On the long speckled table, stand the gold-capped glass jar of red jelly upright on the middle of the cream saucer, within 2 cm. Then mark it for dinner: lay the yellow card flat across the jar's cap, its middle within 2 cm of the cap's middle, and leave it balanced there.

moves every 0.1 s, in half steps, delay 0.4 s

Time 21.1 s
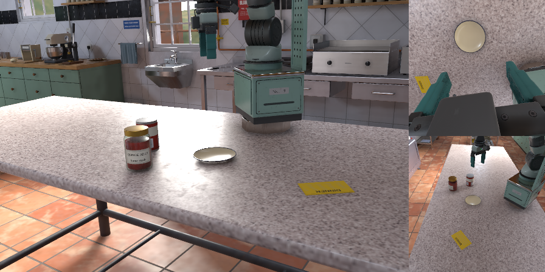C516 R503526571500600500482500598094e542426630

hold
R491506496
R477514492
R457528484
R437540475
R424552469
R419556466
R415558465
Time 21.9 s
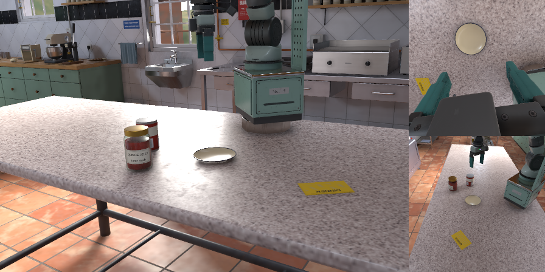C516 R498529569500600500482500598094e538428626

R415558465
R415560465
R419560466
R419562466
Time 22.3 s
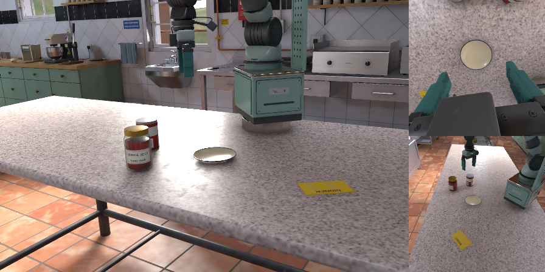C516 R481541562500600500482500598094e525438615

R419562466
R422562468
R428564471
R443556476
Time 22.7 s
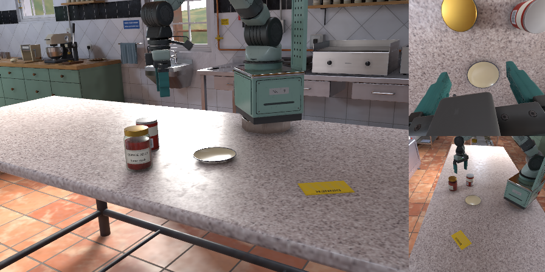C516 R463554555501600500482500598094e511454605

R466542484
R482526492
hold
hold
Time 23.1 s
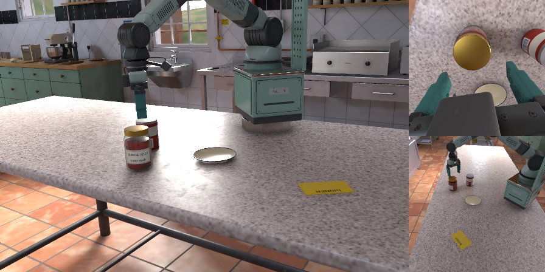C516 R447567549501600500482500598094e500473599

hold
R500504500
R500518500
R500536500
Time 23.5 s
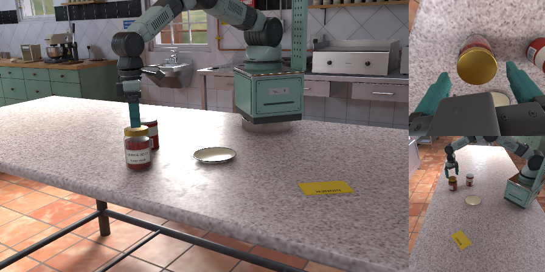C516 R445570548500600500482500598094e498477598

R500548500
R500556500
R502558501
R500554500
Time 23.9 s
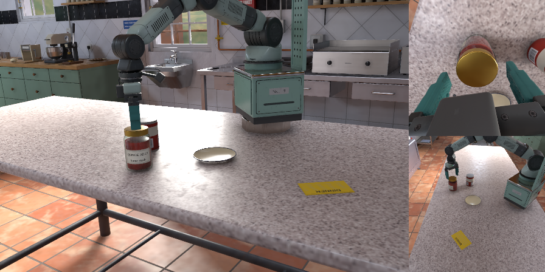C516 R445574548500600500482500598094e498479598

R500540500
R500528500
R500512500
hold
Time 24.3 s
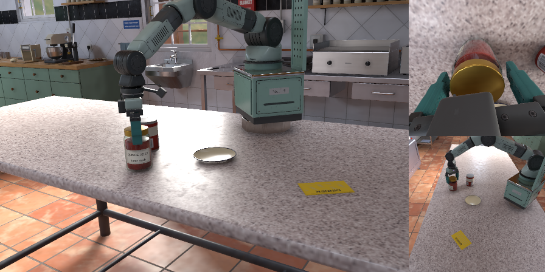C516 R445586548500600500482500598094e496486596

R500500500
hold
R500500500500500500460
R500500500500500500460
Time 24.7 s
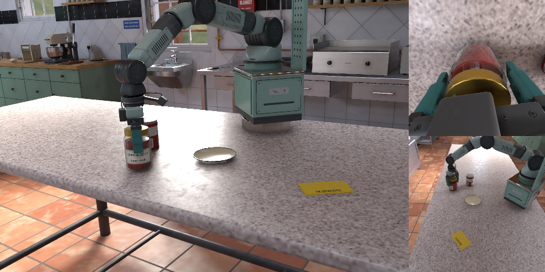C516 R445590548500600500482500598094e495488596

R500500500500500500460
R500500500500500500460
R500500500500500500490
R500500500500500500490
R500498500500500500490
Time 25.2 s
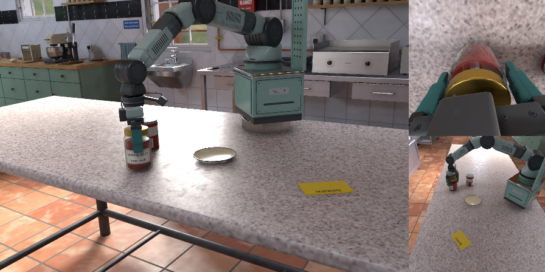C516 R445590548500600500482500598082e495488596

R502486501
R507470503
R530454507
R556444513
R577452518
R587466523
